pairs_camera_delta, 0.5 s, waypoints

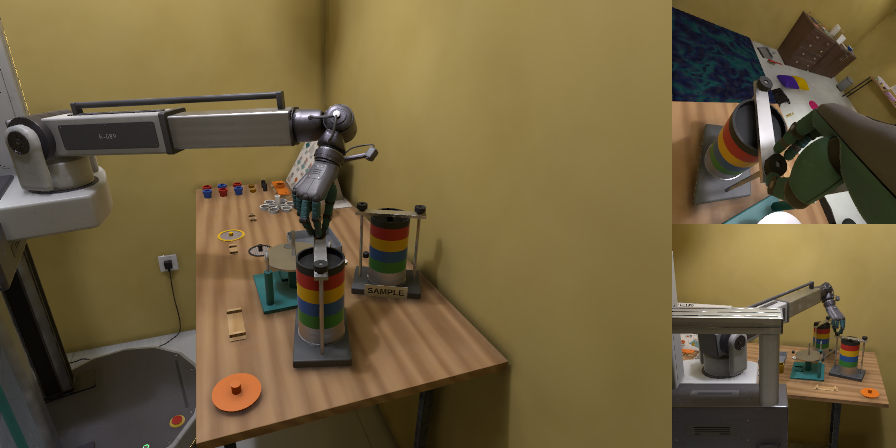R -34 6 859, 0 92 40, -51 34 -79, 25, tips 15 28 122, 24 67 123, 6 68 123, -9 31 78, -18 32 70. Base. Camera 1376, 0 -91 -40

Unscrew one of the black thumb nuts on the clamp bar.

position x=+0 y=+7 z=+4 rotation rx=+0.0 ry=+0.0 rz=+0.0 grip=-19 thumb thumb_x=+2 thumb_y=+18 thumb_z=-6 index index_x=-2 index_y=-10 index_z=-2 middle middle_x=+0 middle_y=-10 middle_z=-3 ring ring_x=+0 ring_y=-1 ring_z=-4 little little_x=+2 little_y=-1 little_z=-3 | base forward=+0 left=+0 turn_left=+0.0
